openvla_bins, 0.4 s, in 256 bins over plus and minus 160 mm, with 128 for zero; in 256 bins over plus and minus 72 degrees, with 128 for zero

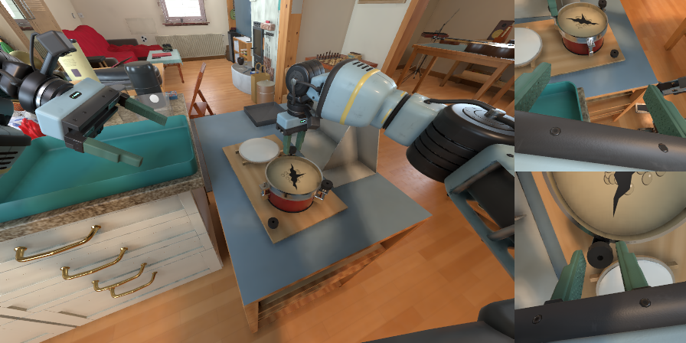R 114 -76 562, -1 72 69, -89 31 -33, 37. L -206 -65 328, 83 37 43, 0 76 -65, 110. Base. Head -7 44. Camera 454, 0 -72 -69

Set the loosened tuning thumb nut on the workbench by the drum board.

128 128 127 128 158 158 85 128 128 128 128 128 128 255 128 128 128 128 128
